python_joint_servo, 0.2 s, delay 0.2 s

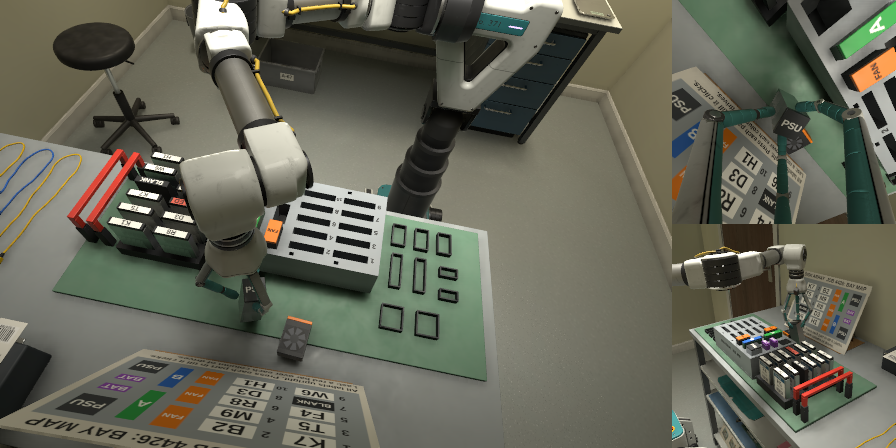R joints 104 54 -101 88 96 -87 -79, 647 -387 933, 1 -1 -100, -37 93 -1, 40, tips 0 -22 197, 26 11 199, -26 11 199. Torso joints 311. Base. Camera 870 -250 1538, -56 -1 -83, -16 98 10
arm.servo_j([1.823, 0.936, -1.770, 1.533, 1.668, -1.524, -1.371])
arm.gripper.move(0.040)
arm.move_thumb(0.000, -0.022, 0.197)
arm.move_index(0.026, 0.011, 0.199)
arm.move_middle(-0.026, 0.011, 0.199)
torso.move(0.311)
base.move(0.000, 0.000, 0.000)

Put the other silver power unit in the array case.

arm.servo_j([1.840, 0.934, -1.770, 1.533, 1.680, -1.540, -1.371])
arm.gripper.move(0.025)
arm.move_index(0.017, 0.010, 0.196)
arm.move_middle(-0.017, 0.009, 0.196)
